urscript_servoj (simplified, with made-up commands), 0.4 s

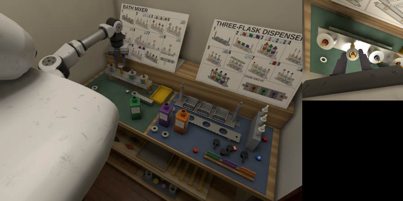R joints -56 100 84 71 82 98 140, 818 207 134, 1 0 -100, 41 -91 0, 32. Torso joints 601. Camera 97 -315 676, 66 30 -69, 40 -91 -1
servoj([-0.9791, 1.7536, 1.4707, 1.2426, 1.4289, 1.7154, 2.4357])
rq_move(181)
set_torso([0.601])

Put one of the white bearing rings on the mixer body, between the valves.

servoj([-0.9793, 1.7478, 1.4747, 1.2456, 1.4329, 1.7098, 2.4340])
rq_move(203)
